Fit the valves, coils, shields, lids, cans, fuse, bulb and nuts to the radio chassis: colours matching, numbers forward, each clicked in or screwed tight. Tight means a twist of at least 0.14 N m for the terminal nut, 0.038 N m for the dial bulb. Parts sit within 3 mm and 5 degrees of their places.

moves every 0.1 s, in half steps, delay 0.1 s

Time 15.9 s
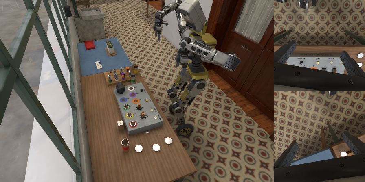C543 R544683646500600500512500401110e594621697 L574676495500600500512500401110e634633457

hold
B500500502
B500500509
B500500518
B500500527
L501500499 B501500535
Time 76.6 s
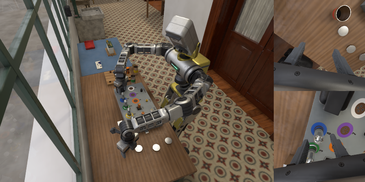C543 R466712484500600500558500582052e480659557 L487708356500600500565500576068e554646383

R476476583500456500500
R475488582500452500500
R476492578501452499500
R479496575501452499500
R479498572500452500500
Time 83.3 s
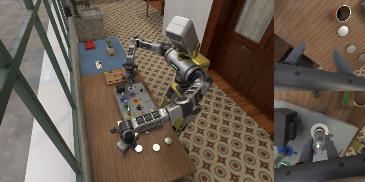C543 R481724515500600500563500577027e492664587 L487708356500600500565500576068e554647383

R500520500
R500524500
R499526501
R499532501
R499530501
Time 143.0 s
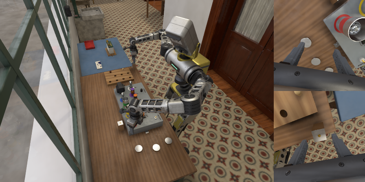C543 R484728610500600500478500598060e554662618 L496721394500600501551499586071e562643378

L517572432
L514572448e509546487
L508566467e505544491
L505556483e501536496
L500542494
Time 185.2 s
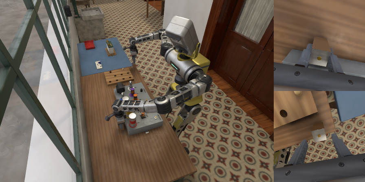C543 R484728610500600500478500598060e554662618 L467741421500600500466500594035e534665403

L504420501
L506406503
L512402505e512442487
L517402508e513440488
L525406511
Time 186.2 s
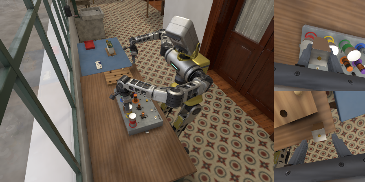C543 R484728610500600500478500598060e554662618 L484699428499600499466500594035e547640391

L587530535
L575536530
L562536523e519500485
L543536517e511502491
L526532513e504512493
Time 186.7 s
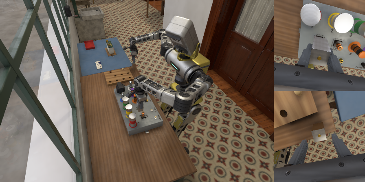C543 R484728610500600500478500598060e554662618 L503706436500600499466500594035e553641385

L513528506
L504522501
L500514500
hold
hold
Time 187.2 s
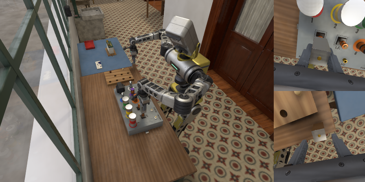C543 R484728610500600500478500598060e554662618 L507713437500600500466500594035e553644384

hold
L499514501
L499530501500498500500
L500544500
L500548500
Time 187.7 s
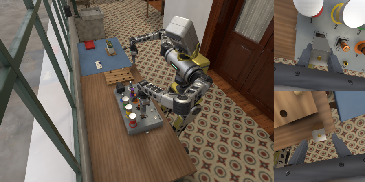C543 R484728610500600500478500598060e554662618 L507719438500600500466500594035e552647384

L500544500
L500536500
L500528500
L500520500
L500518500
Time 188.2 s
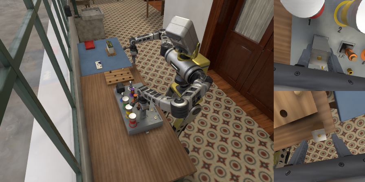C543 R484728610500600500478500598060e554662618 L507728438500600500466500594035e550651385

L499520499
L499526499
L499532499
L500532497
L500532497
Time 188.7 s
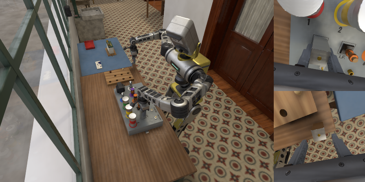C543 R484728610500600500478500598060e554662618 L507729438500600500466500594035e550652385

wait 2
L500520497
L500508497
L500500497
L499496499
hold
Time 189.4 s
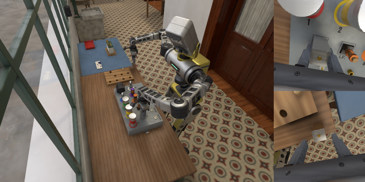C543 R484729610500600500478500598060e554662618 L507729438499600500466500594035e550652385

hold
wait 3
L500496497501500499525
hold
hold
hold
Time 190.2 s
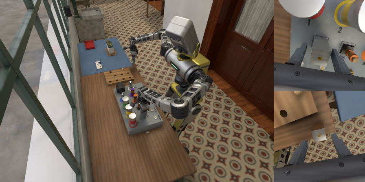C543 R484728610500600500478500598060e554662618 L506728438500600500466500594060e551652384

R500508500 L500490500e500484503
R499520499 L501468501e503474503
R500536500 L505444497e514474494
R499548501e490506502 L510426485e526470486
R500552500e489508501 L523426465e547466475
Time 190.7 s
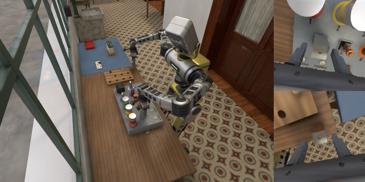C543 R484734610500600500478500598060e553662618 L507719437500600500466500594060e554646383

R499546499e484506499 L541440442
R500532500 L551454428
R501516499 L555464423
R500508500500500500460 L556470422
R500502500500500500460 L556474419
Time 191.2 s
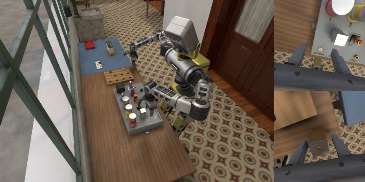C543 R483743609500600500478500598060e550663618 L520705419500600501466499594060e578643372

R500500500500500500460 L556476419
R500500500500500500465 L556478419
R500500500 L559480419
L558482417
L558486417
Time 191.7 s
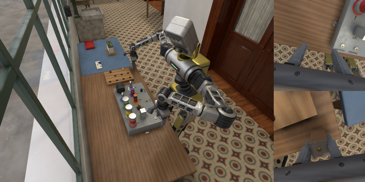C543 R483744609500600500478500598035e550663618 L536698397500600501466499594060e605650368

L558488417
L554494422497500500500
L548506431
L535518448
L519528469
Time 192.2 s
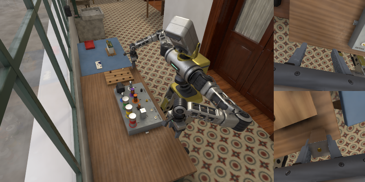C543 R483744609500600500478500598035e550663618 L551697376499600500466500594060e622659372

L510530485
L504528496
L500520500
hold
hold
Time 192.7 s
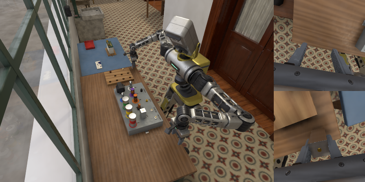C543 R483744609500600500478500598035e550663618 L553704373500600500466500594060e624660372

hold
R501484496500498500500
R504466487500494500500
R511456464500488500500
R518454438500484500500e514500499
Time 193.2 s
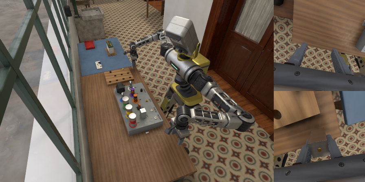C543 R484737606500600500473500596035e553662618 L553704373500600500466500594060e624660372

R519458418499478499500e510500501
R519464410499474499500e497502500
R520470405500472500500
R520472403500472500500
R520476403499470499500
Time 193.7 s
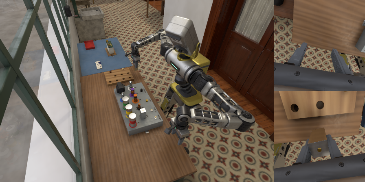C543 R490728584499600501453499588035e553662618 L553704373500600500466500594060e624660372

R518478401499468499500
R518478401499466499500e437504492
R516478401499466499500e426508487
R514480403500466500500
R513480404500464500500
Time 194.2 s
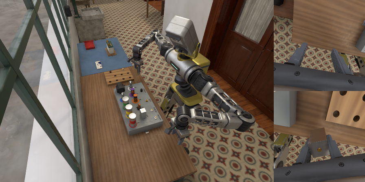C543 R495721553500600501426499567035e532662615 L553704373500600500466500594060e624660372

R512480406499464499500
R510480405499466499500
R510482405499466499500
R507480405499464501500
R507480405499464501500
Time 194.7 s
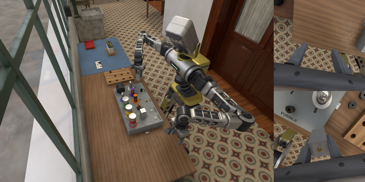C543 R498716527500600501407500538035e502658599 L553704373500600500466500594060e624660372

R506480403499466499500
R506480401499466499500e428476398
R504480399499464501500e439476392
R503478401500466500500e450482394
R503480401499468499500e463486392
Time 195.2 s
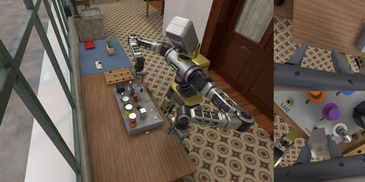C543 R500710499500600501400500505035e483653569 L553704373500600500466500594060e624660372

R501484399499468499500
R500484398499470501500
R499486400499472501500
R497492401497474500500
R496500411499478499500
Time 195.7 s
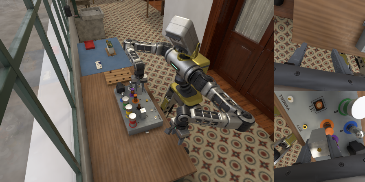C543 R500706471500600500403500477035e479651540 L553704373500600500466500594060e624660372

R496506424500482500500
R495516445499486501500
R497526468499490501500
R498528485
R498524496
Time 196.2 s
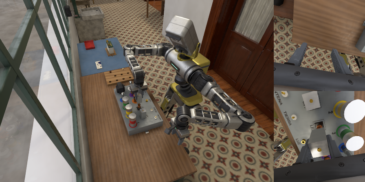C543 R499711458500600500406500466035e481654527 L553704373500600500466500594060e624660372

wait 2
R500500500
hold
R500502500
R501516499
R501530499
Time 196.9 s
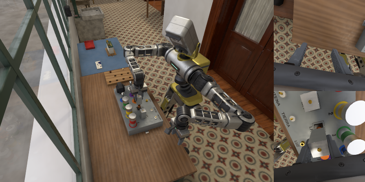C543 R499713458500600500406500466035e480656527 L553704373500600500466500594060e624660372

R501542499
R500548500
R500546500
R500538500
R500528500
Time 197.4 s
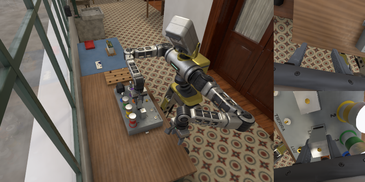C543 R499725458500600500406500466035e481662527 L553704373500600500466500594060e624660372

R500520500
R500518500
R500520500
R500528500
R500536500
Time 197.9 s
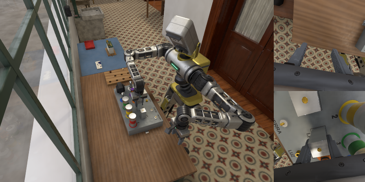C543 R499728458500600500406500466035e481663526 L553704373500600500466500594060e624660372

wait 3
R500534500
hold
hold
R500520500
R500508500
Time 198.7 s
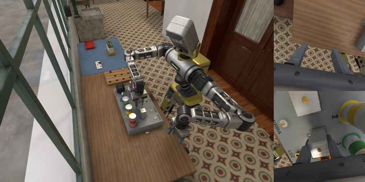C543 R499729458500600500406500466035e481664526 L553704374500600500466500594060e624660372

R500502500e500494500
R500498500e500492500
R500496500e501494499 Le500504500
Re500498500
Le500502500
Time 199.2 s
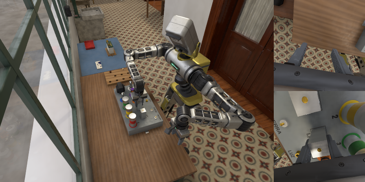C543 R499729458500600500406500466035e481663527 L553704373500600500466500594060e624660372

R500498500
hold
hold
hold
R500498500500500500525
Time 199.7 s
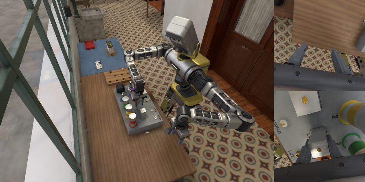C543 R499729458500600500406500466035e481663527 L553704373500600500466500594060e624660372

hold
hold
hold
R500498500
R500478500
R499454501e500470503 Le501500501
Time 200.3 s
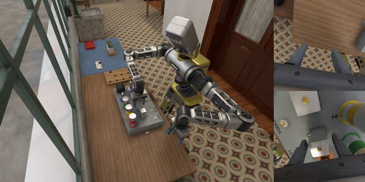C543 R499727458500600500406500466060e480662527 L553704373500600500466500594060e624660372

R494432510e498460511
R487420523500502500500e497456524
R473434548501506499500
R459458573501508499500
R451478585500508500500
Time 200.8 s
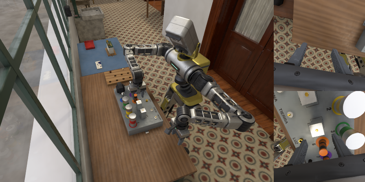C543 R495710465500600500405500469060e479653539 L553704373500600500466500594060e624660372

R448490588500508500482
R448498588500510500500
R449502591500510500500
R449506591503510500500
R450508589503510500500
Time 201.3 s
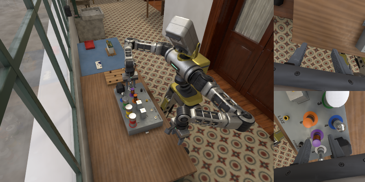C543 R482708488500600499403500476042e481654560 L553704373500600500466500594060e624660372

R448512588500510500500e530504580
R448514588500512500500
R448514588501512501500
R450516589501512501500
R450516589500512500500
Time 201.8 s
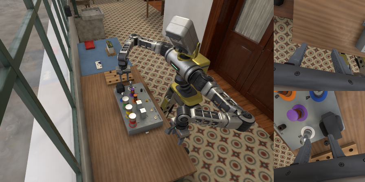C543 R467711512500600500401500487042e489656581 L553704373500600500466500594060e624660372

R448516588500512500500
R448516588500512500500
R450516586500512500500
R450518586501512501500
R448518588501512501500
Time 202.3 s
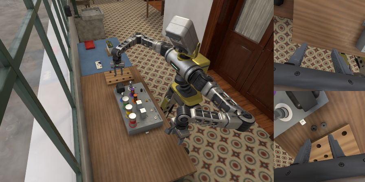C543 R452716539500600499400500500042e499659595 L553704373500600500466500594060e624660372

R448518588500510500500
R450518586500510500500
R450520586501510501500e503498505
R451522588501510501500
R450524586501510501500
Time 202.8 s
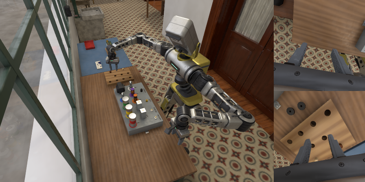C543 R439721562500600500400500509042e501660597 L553704373500600500466500594060e624660372

R452530583500508500500
R457534572500506500500
R465538557501506501500
R477538535
R488538519501502501500
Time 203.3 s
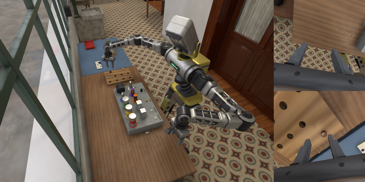C543 R426731584500600500401501517042e496664592 L553704373500600500466500594060e624659372

R495532509
R499524501
R500512497
R500504497
hold
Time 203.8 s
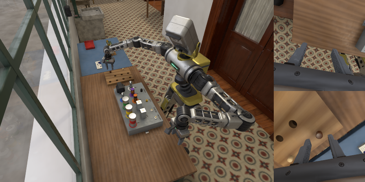C543 R425737585500600500402500517042e495666590 L553704373500600500466500594060e624659372

hold
R500512500
R501524501
R501534501
R500534500
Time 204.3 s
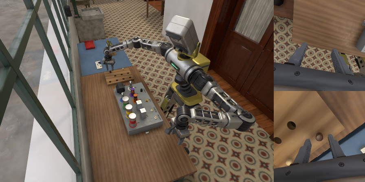C543 R425741585500600500402500517042e495667590 L553704373500600500466500594060e624659372

R500524500
R500512500
hold
hold
R500500500500500500460
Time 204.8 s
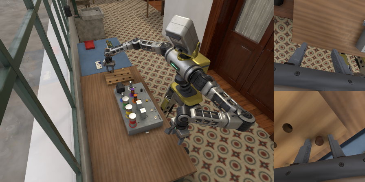C543 R425745585500600500402500517042e494669588 L553704373500600500466500594060e624659372

R500500500500500500460
R500500500500500500470
hold
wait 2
R500484500
R501464499
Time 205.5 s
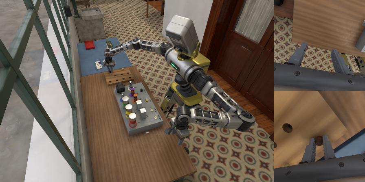C543 R425745585500600500402500517018e494669588 L553704373500600500466500594060e624659372

R512446492
R527436481
R552440466
R568452454499500499500
R575464446
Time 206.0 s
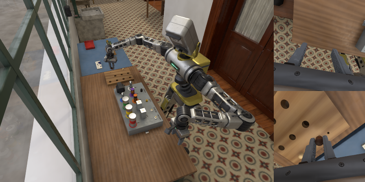C543 R435729578499600500402499517018e504662600 L553704373500600500466500594060e624659372

R576470442
R576474439
R577478438
R576480436
R573480434
